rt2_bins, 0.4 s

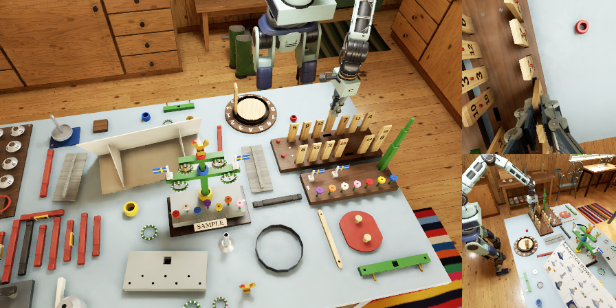R 598 -9 138, 1 0 -100, -100 -3 -1, 9. Base. Camera 1403 -585 1108, -57 12 -81, 20 98 0

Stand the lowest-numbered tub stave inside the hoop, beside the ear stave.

0 85 93 135 127 128 208 255 128 128 128
